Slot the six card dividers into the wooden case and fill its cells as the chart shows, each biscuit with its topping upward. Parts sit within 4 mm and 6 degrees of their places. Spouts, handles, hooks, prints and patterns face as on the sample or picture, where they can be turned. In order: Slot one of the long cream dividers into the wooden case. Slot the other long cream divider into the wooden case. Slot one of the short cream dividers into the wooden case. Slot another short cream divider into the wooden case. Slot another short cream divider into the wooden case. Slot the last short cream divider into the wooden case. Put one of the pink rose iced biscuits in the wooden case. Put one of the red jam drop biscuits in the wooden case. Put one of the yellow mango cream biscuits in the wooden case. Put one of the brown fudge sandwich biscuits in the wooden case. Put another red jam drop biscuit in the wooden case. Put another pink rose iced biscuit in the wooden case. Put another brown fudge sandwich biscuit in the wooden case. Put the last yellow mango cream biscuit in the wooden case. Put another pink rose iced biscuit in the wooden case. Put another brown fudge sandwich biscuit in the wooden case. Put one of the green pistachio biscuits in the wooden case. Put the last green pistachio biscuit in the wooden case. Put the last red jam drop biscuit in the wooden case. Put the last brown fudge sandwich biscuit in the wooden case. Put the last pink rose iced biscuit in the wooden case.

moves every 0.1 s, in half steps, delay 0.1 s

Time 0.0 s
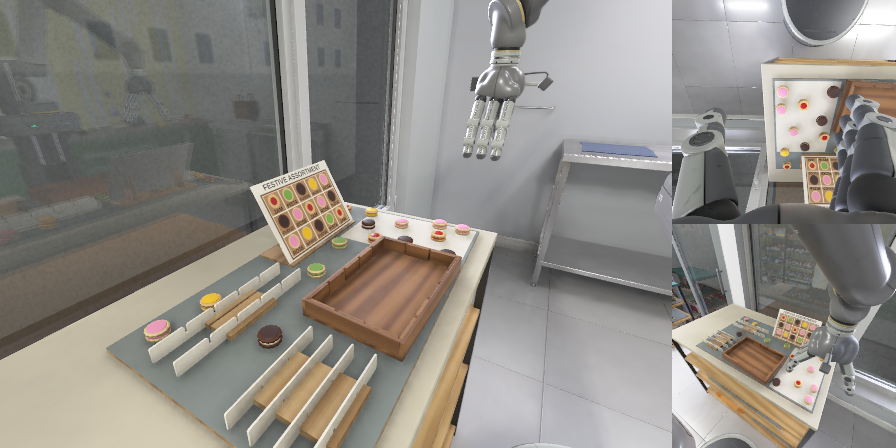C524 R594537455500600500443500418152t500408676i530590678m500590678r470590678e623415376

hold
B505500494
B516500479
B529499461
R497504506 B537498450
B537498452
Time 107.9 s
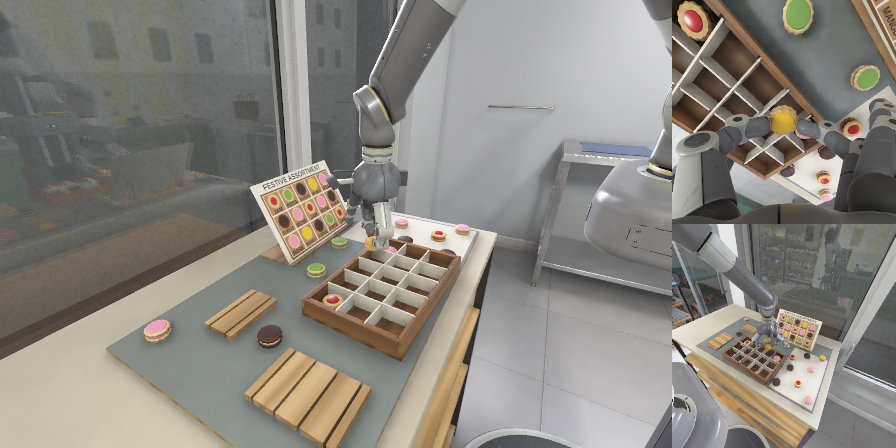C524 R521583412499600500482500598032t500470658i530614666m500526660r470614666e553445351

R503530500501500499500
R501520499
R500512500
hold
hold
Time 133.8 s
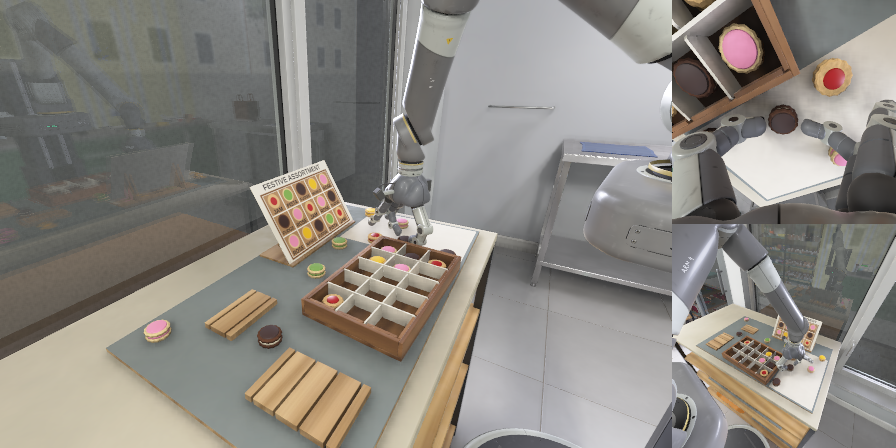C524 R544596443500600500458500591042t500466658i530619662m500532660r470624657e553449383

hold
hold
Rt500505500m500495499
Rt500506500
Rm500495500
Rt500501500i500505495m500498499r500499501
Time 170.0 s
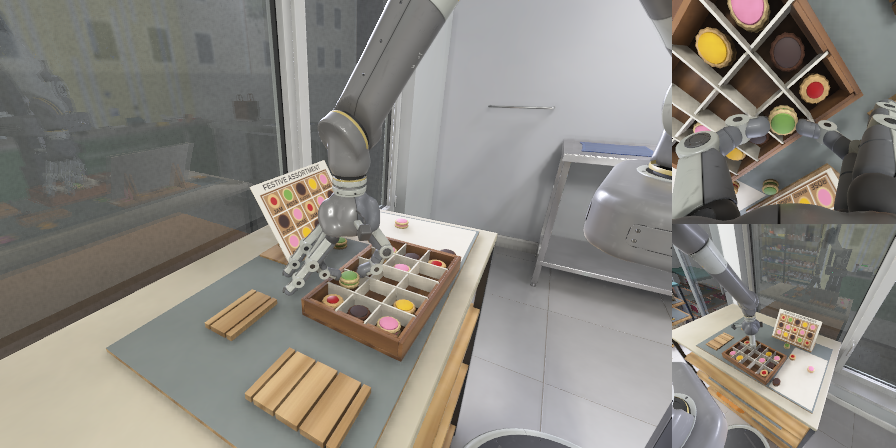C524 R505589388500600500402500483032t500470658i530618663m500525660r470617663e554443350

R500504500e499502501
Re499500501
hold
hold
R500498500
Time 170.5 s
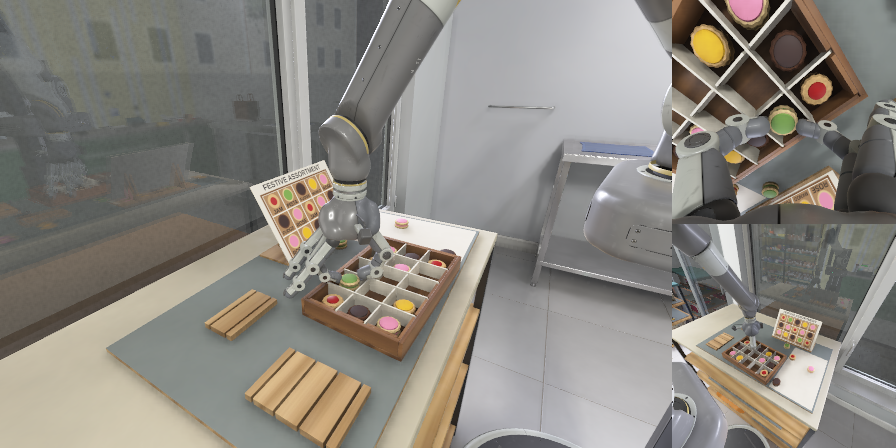C524 R505590388500600500402500483032t500470658i530618663m500525660r470617663e554443351

R500496500t500501500i500501499m500499500
R500496500t500499500i500501500m500501500
R500496500t500497500m500502500
R501486501t500496500i500501499m500504500
R502476507500498500500t500496500i500504497m500506500r500503497
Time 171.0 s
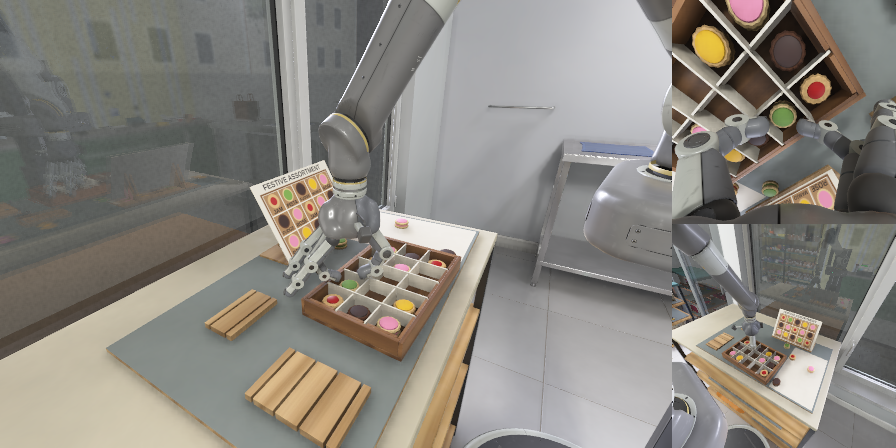C524 R504588388500600500402500483035t500468658i530618663m500527660r470617663e555442351

R500474525500488500500i500505496r500505496
R496476547499478499500i500504496r500506496
R494482564496470499500i500503497
R495490571496464499500r500502498
R494494572496462499500i500505496e492510557
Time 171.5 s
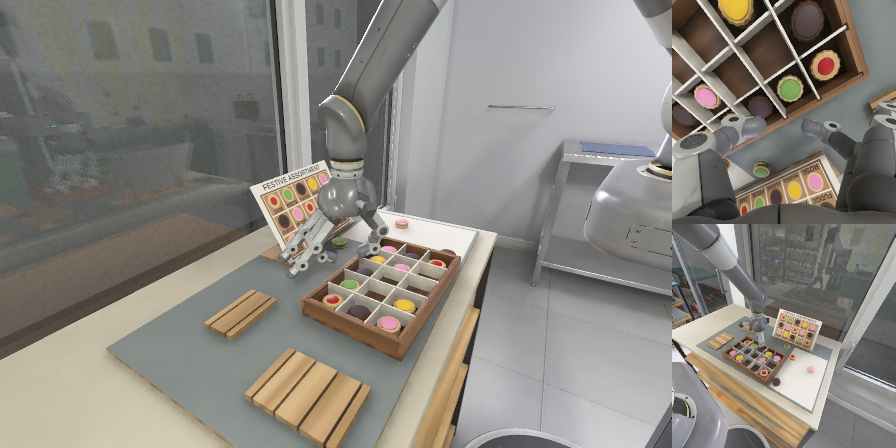C524 R504583401501600498408500461043t500466658i530621661m500532660r470624658e556440361

R494498572497462497500r500501499
R492500574499464499500
R494500575497464500500i500501499
R495502574497462497500
R494502572497462497500
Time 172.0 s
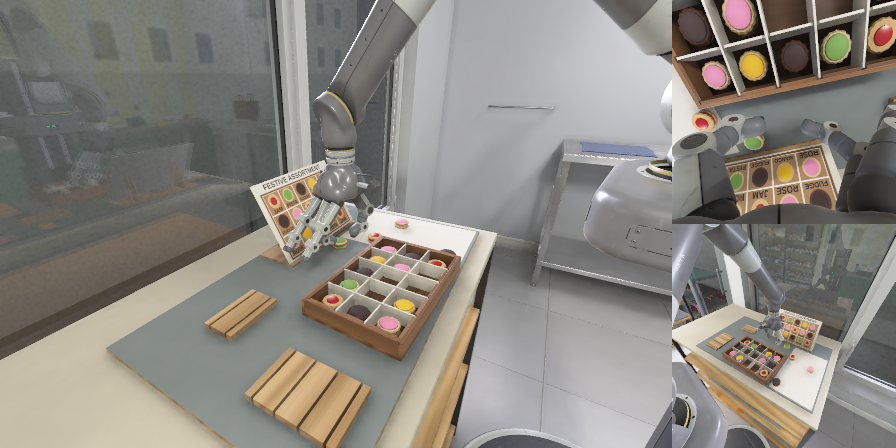C524 R502583421504600496428500430043t500465658i530625657m500532660r470625657e554445377

R492506571499464499500
R495510571499464499500
R497516564499468499500
R495520554499472499500e488534536
R496524535500482497500
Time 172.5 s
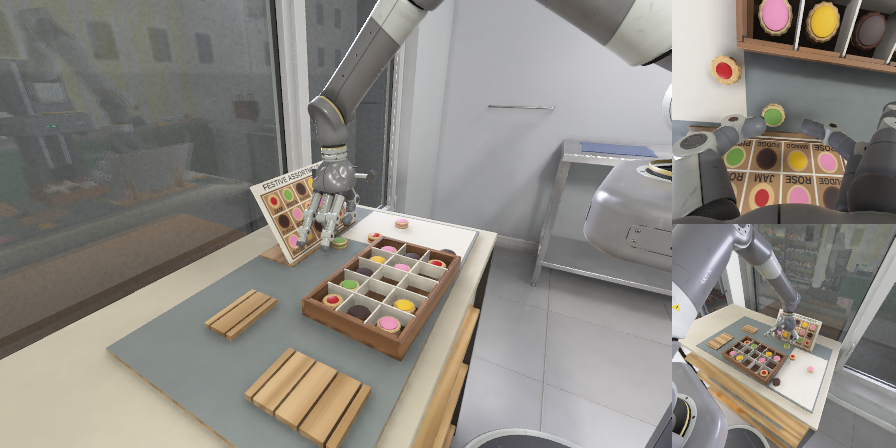C524 R501586439507600496455499411043t500465658i530625657m500532660r470625657e552454391

R499524518501492499500
R499514507
hold
hold
hold
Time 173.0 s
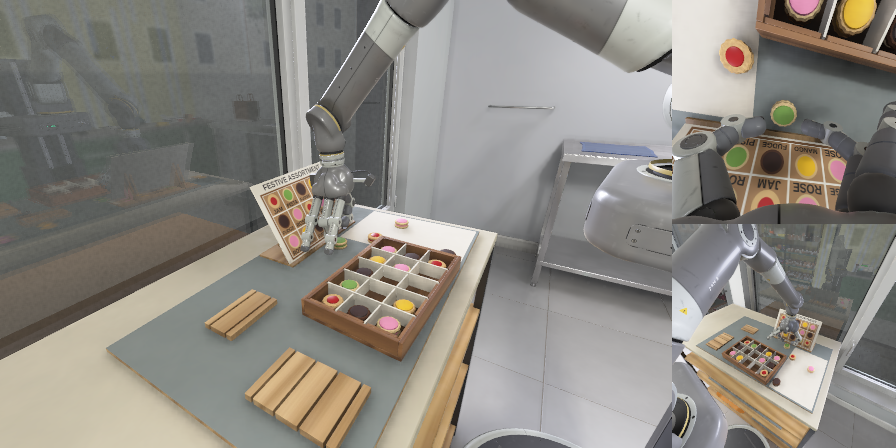C524 R500589441508600496458500409043t500465658i530625657m500532660r470625657e550457393

R500510500
R499518501
R499522501
R500522500
R500518500
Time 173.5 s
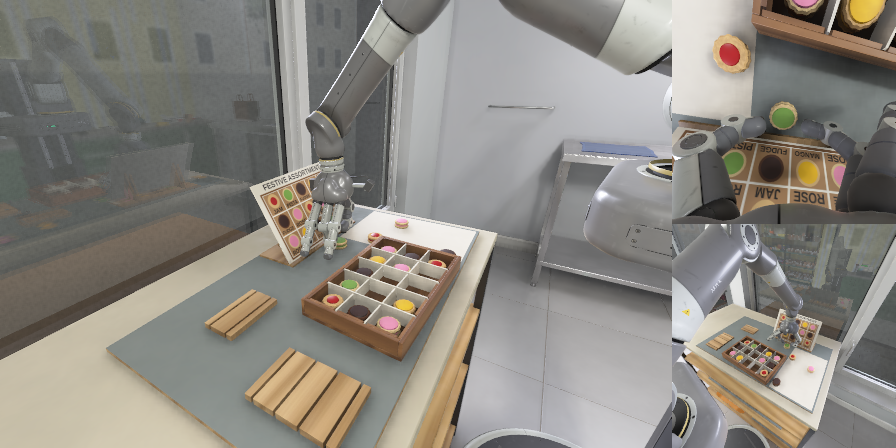C524 R500594441508600496458500409043t500465658i530625657m500532660r470625657e549460394

R500512500
R500508500
hold
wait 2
Rt500507500m500495500
hold
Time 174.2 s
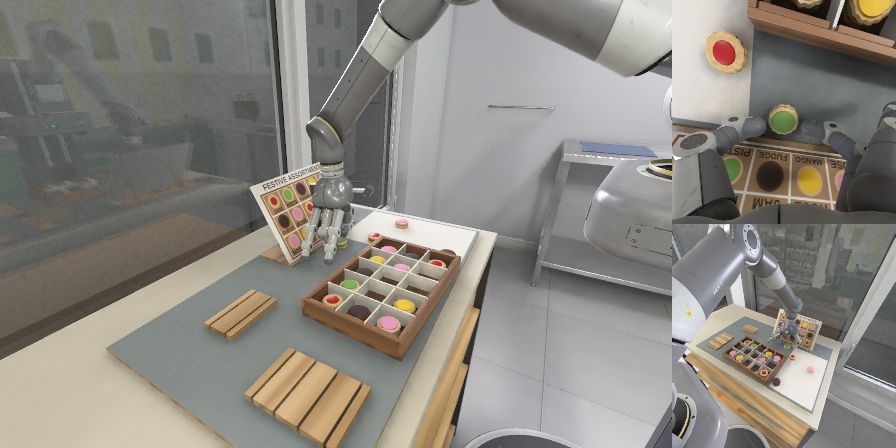C524 R500596442508600496458500409043t500466658i530625657m500532660r470625657e549461394

Rm500495500
Rt500501499i500499501m500498499r500499501
Rt500501500i500500499m500498500r500500501
Rt500499499i500499501m500497499
Rt500502499i500496504m500494498r500496503
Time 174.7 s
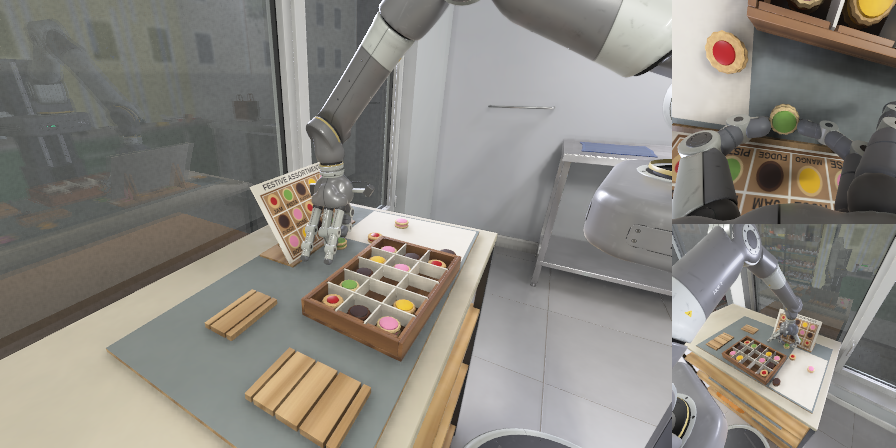C524 R500596441508600496458500409032t500471658i530624658m500527660r470625657e549461394

Rt500504498i500493506m500491497r500492507
Rt500504498i500493506m500493497r500491508
Ri500492506r500493506
Rt500503499i500492506m500494498r500494504
Ri500492506m500495498
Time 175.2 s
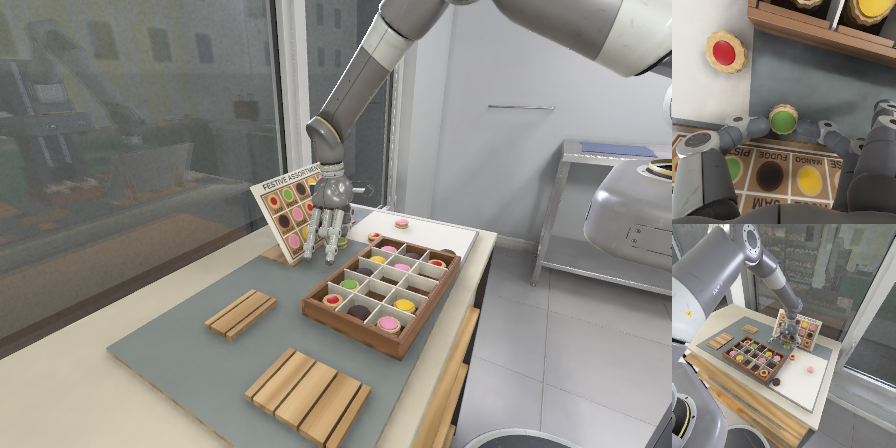C524 R500596441508600496458500409032t500471658i530615665m500526660r470614666e549461394

Ri500492505r500499500
R500494500t500502499i500497502m500496499r500505497
R501482499i500500499m500497499r500508494
R504464496500498500500i500501499r500509494
R508444489500492500500i500502499r500508494
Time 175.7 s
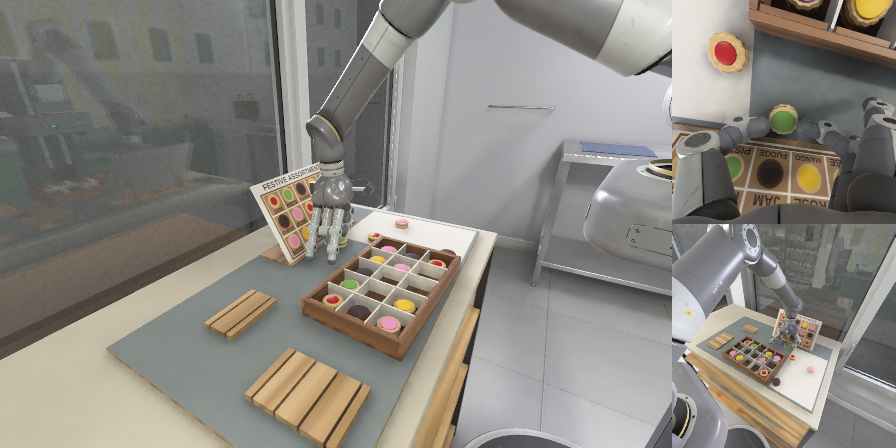C524 R500593441508600496458500409032t500471658i530608669m500526660r470609670e550458393

R521436470500486500500t500501499i500503498r500508494
R542442446500478500500i500503498m500498499r500506495
R557458424500474500500i500503497r500506495e543428453
R565478416499474499500i500504497e539438451
R565492413499474499500
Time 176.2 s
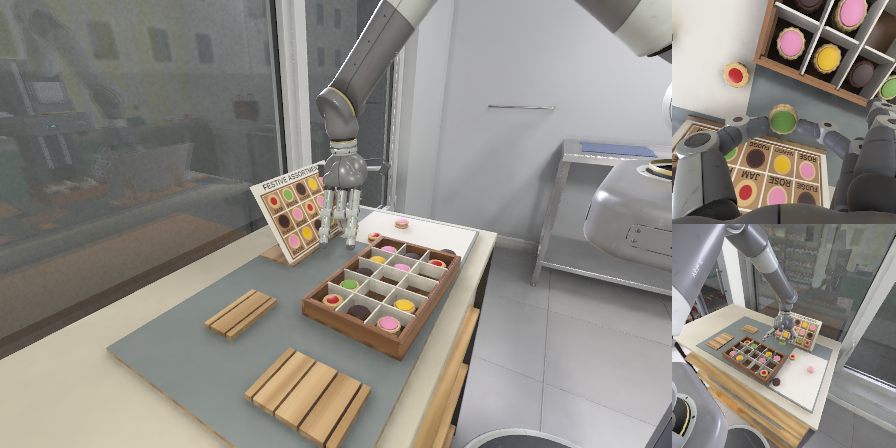C524 R510579428508600498475500403032t500470658i530612667m500526660r470613666e561440383

R565498413499474499500
R568500413500474497500
R570500414500474497500
R571500419499474499500
R574500430500474500500e541466470
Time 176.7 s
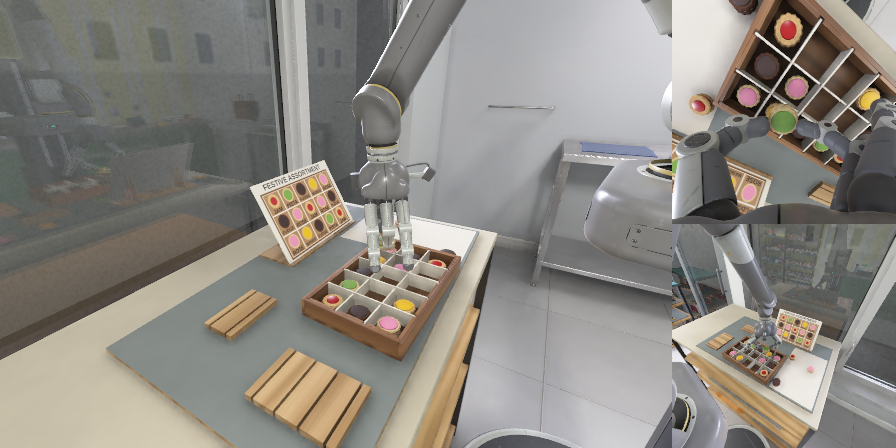C524 R529579404508600500500500400032t500470658i530614665m500526660r470614666e572427374

R573506448499478499500e531476477
R565518477499482499500
R545532497499488499500
R523542503
R507540501
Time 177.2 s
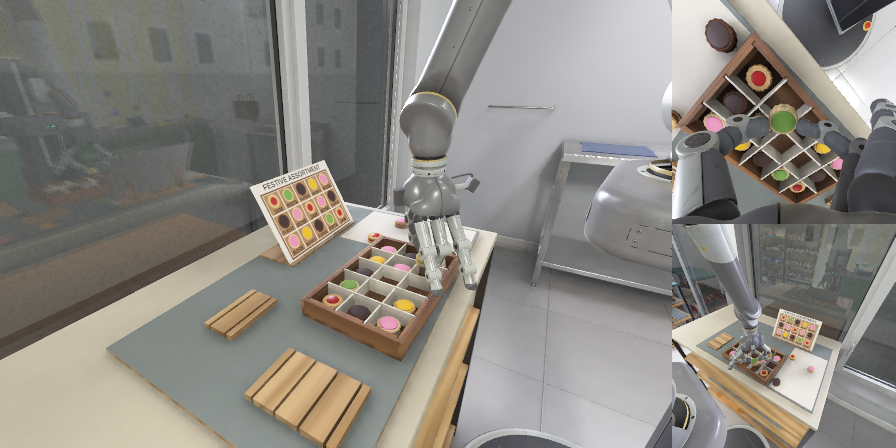C524 R545584395508600502518500402032t500470658i530615665m500526660r470614666e574426373

R500528500500500500500
R500516500
R500508500
R500504500
R500502500
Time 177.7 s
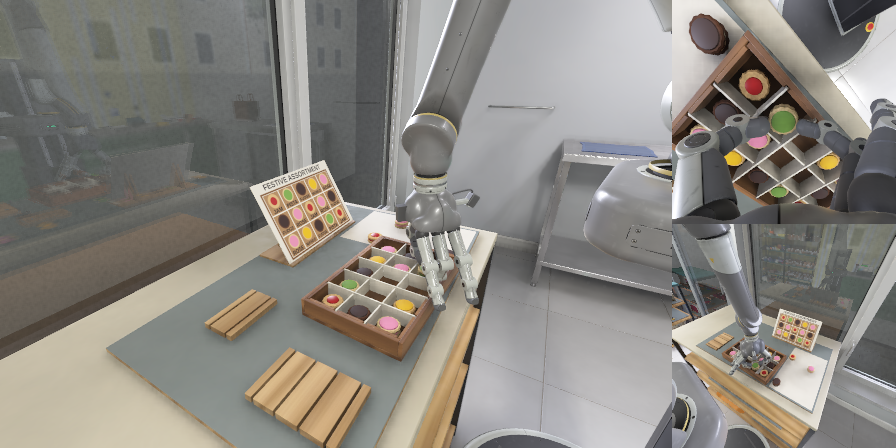C524 R545590395508600502518500402032t500470658i530615665m500526660r470614666e570429374

hold
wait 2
Rt500501500m500499500r500503498
R500498500t500499500m500499500r500501500
R500496500t500498500m500502500
R500494500t500497500m500503500
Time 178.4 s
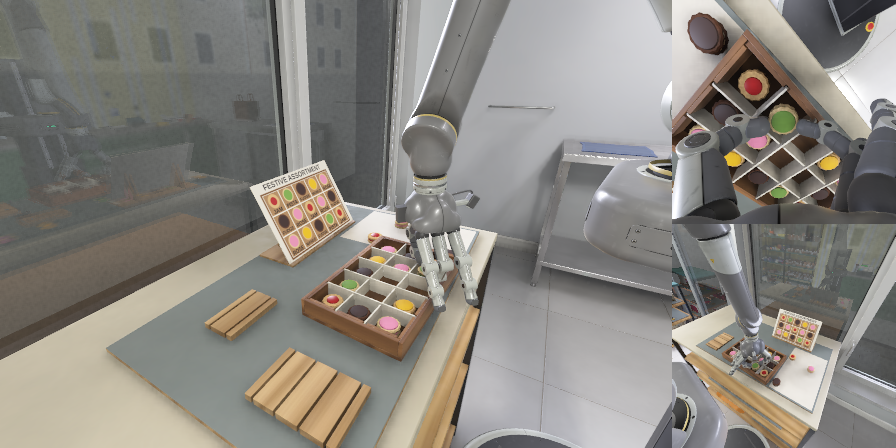C524 R545590395508600502518500402032t500470658i530615665m500525660r470614666e571429374

R501486501t500496500i500503498m500506500r500503497
R499476507500502500500i500507495r500507494
R490472524499512501500i500508494r500509492
R482474544499524501500i500506495r500510492
R475482563500532503500i500503497r500509492
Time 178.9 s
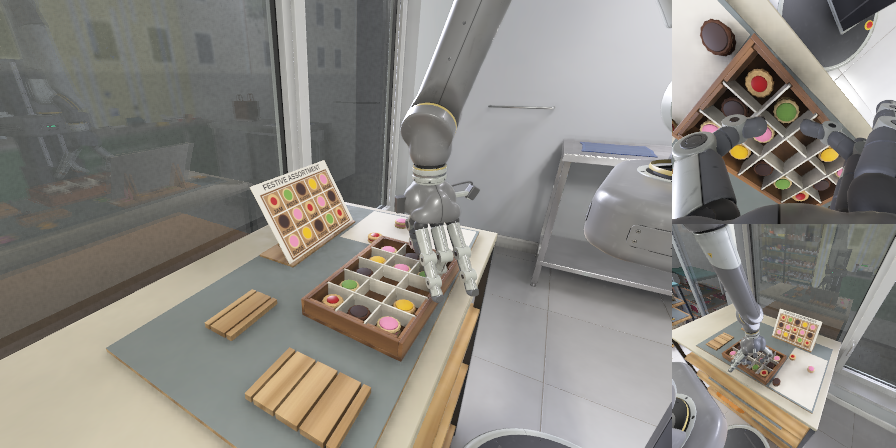C524 R544584398508600501511500401041t500467658i530622659m500531660r470616665e575426376

R473490571500536503500r500509492e492510523
R473496571500536503500i500503497r500505496
R473498571500538503500i500505496r500505496
R473500574501538504500
R473502574501538504500i500503497r500501499
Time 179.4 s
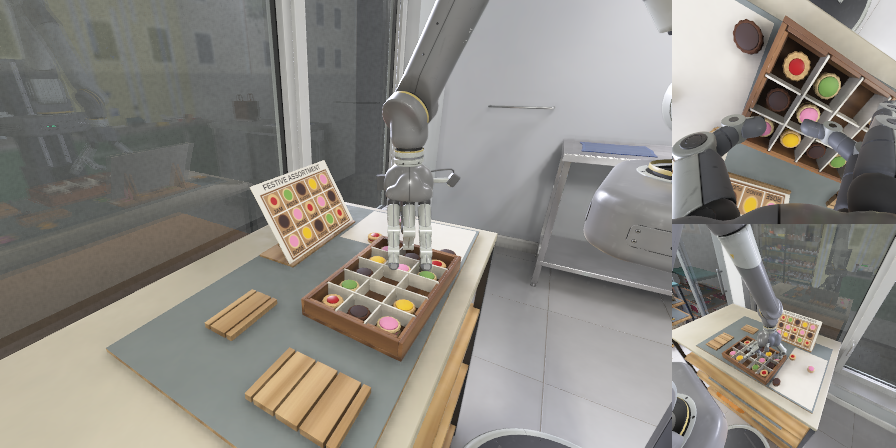C524 R537582418505600498476499403042t500466658i530623658m500531660r470624657e571430384

R473502571503538503500r500501499
R473502571503536503500
R471504570501536504500e476528522
R473508571501536504500
R475516563503534503500
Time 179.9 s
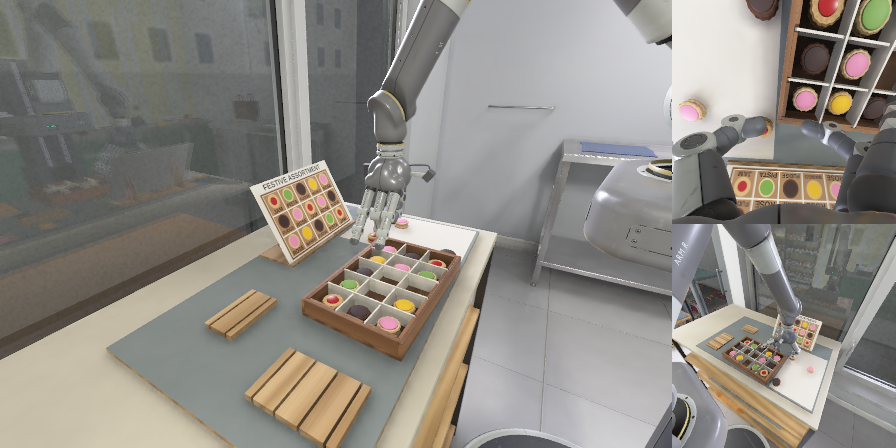C524 R529583438501600498444499417042t500466658i530625657m500531660r470623658e565438391

R479522553503528503500
R486526534503518503500
R493524518
R497514506501502501500
R499504501
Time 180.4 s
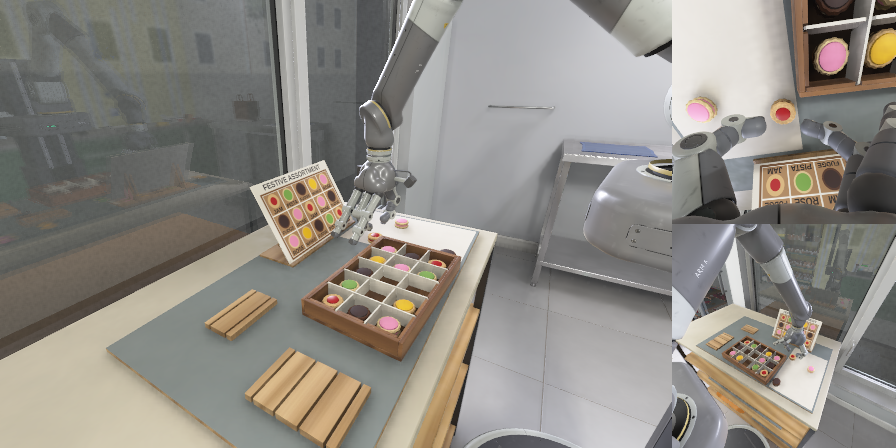C524 R525589448500600500429500429042t500466658i530625657m500531660r470623658e561445395

hold
hold
R500508500
R500518497
R500522497
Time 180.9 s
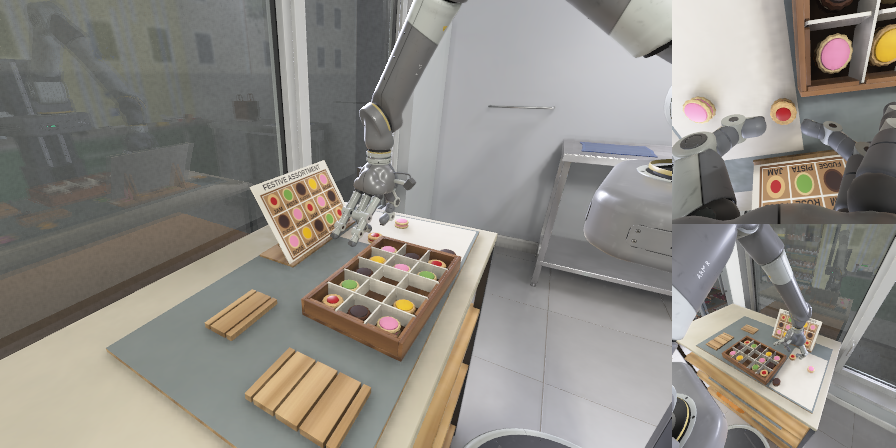C524 R525591448500600500429500429042t500466658i530625657m500531660r470623658e560446396

R500520500
R501516501
R501514501
hold
R500502500
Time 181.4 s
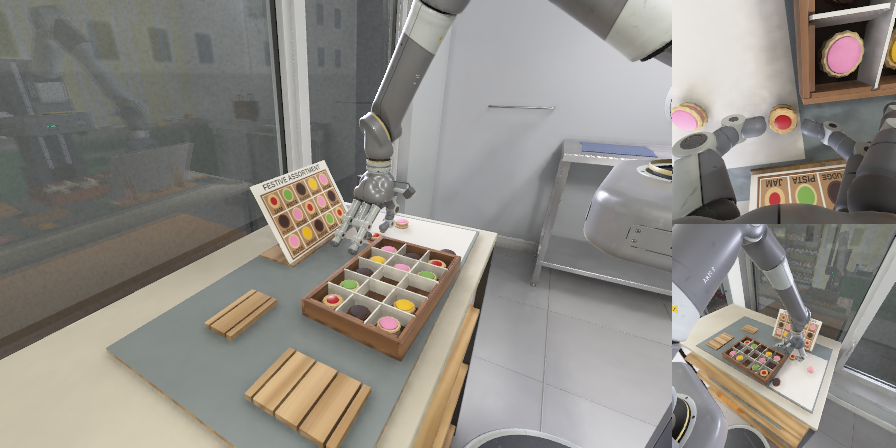C524 R525596448500600500429500429042t500466658i530625657m500531660r470623658e559448398

hold
hold
Rt500506500m500495500
hold
Rt500503500m500498499
Rt500502499i500498502m500497498r500500499
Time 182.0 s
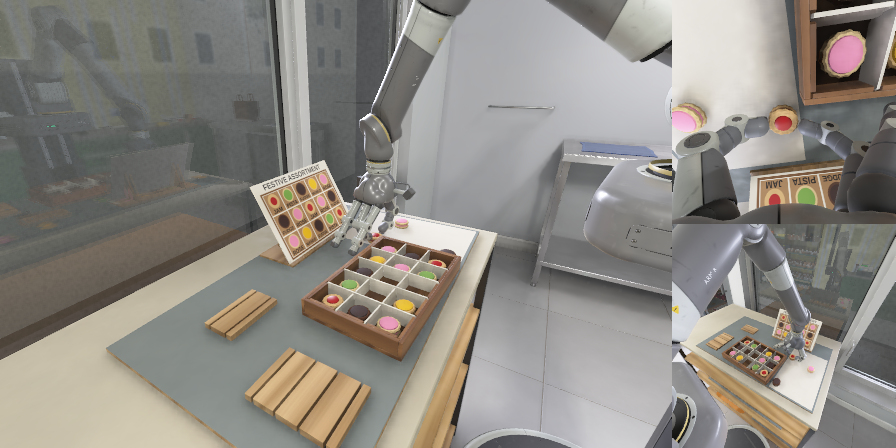C524 R525596448500600500429500429034t500470658i530625657m500527660r470623658e559448398

Rt500501500i500500501m500498500r500501498
Rt500499500i500499501m500498500r500502498
Rt500501499i500497503m500495498r500501499
Rt500503498i500493506m500492497r500497502
Ri500491507r500493505
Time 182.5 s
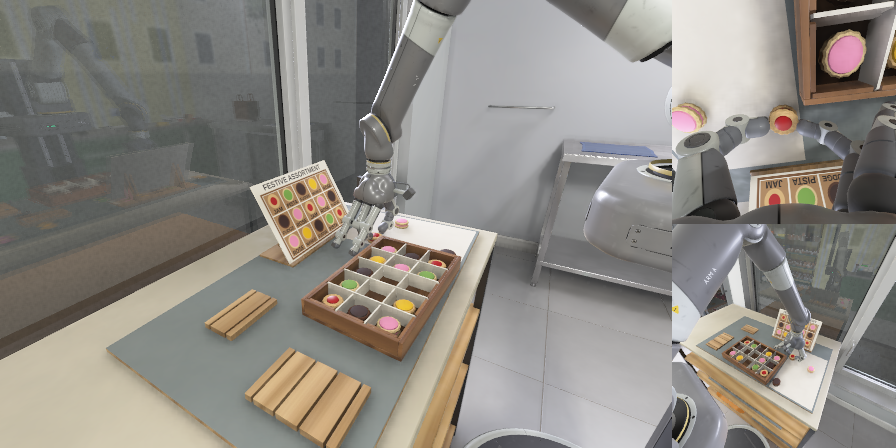C524 R525596448500600500429500429032t500470658i530621660m500526659r470618663e559448398

Rt500505498i500491507m500492497r500493505
Ri500492506r500497502
Ri500492505m500493498r500499500
Ri500493505
R500496500t500504499i500494504m500495499
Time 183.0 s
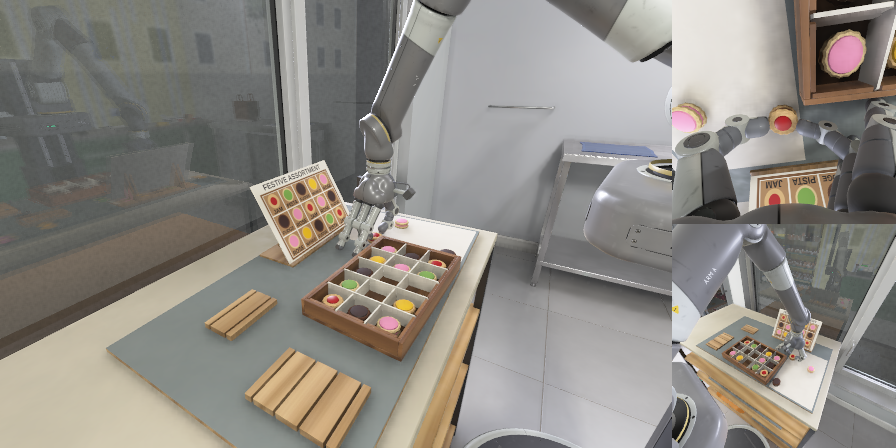C524 R525596448500600500429500429032t500470658i530608670m500526660r470604673e559448398

R500486500t500503499r500506496
R501468499500502500500i500502499m500496498r500508495
R501448496500506500500t500502499i500504497r500510494
R505432483499512501500i500506496m500497498r500509494e521458462
R511424463499520501500i500506496m500497499r500507495e528448449
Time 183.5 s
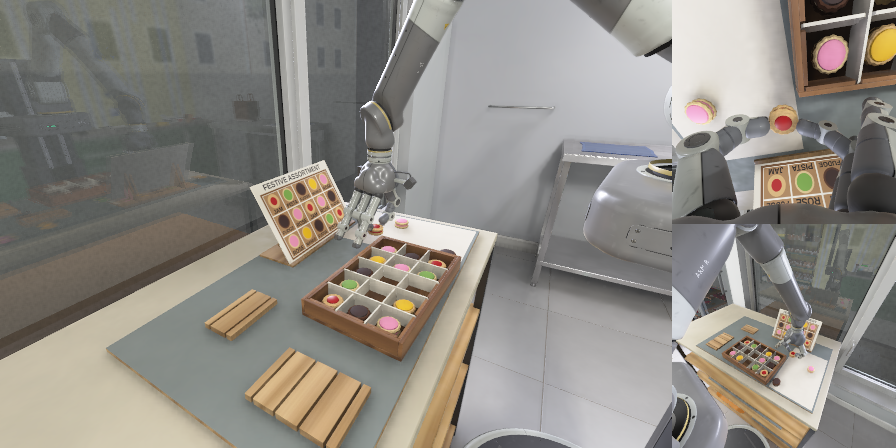C524 R525585446499600500426499433032t500470658i530609669m500526660r470611669e563441393

R518436439499526501500t500501500i500503497r500505496e533444443
R523462419499526501500i500504497r500504497e532452442
R523484405496526501500r500503497e526462442
R517496399496526501500i500500499m500498499r500504497e521470445
R507500398499526501500i500500499
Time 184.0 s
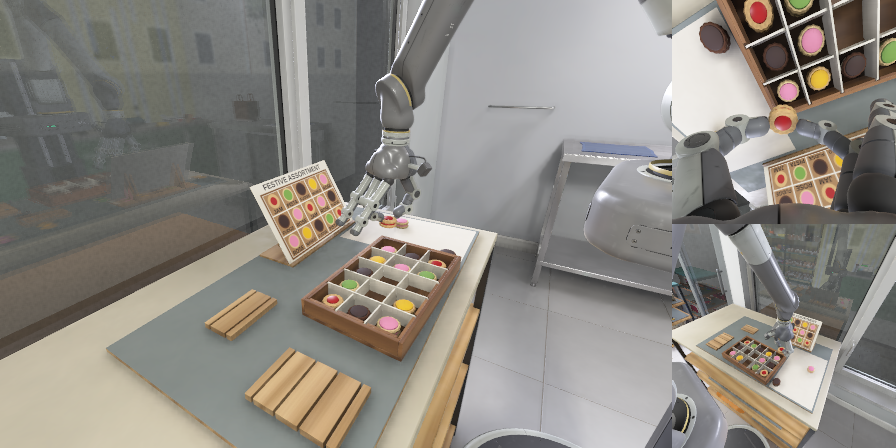C524 R530575424496600498412496453032t500470658i530614665m500525660r470614666e571429377

R499500398499526501500
R489502400497526500500t500502499i500501500r500503497
R482506401497526500500
R479520413497522503500i500499501
R484540431497518503500
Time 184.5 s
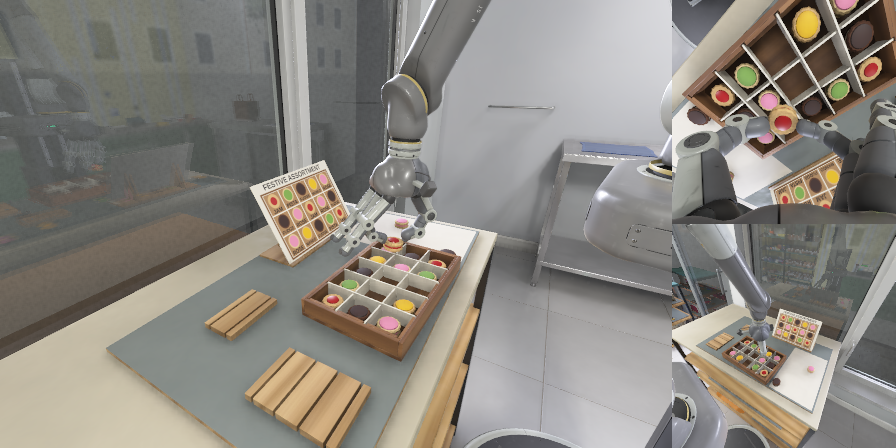C524 R527577397494600499403494476032t500470658i530614666m500526660r470614666e572426362

R491550458499514501500
R497546483
R499536496
R501524501
R500514500
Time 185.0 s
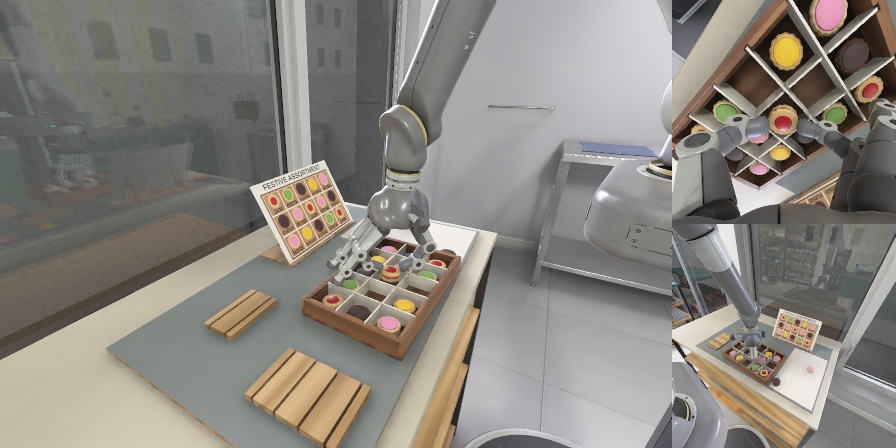C524 R526588391494600499402493483032t500470658i530613666m500526660r470613667e565432363

R500508500e494506497
Re497504494
hold
hold
hold
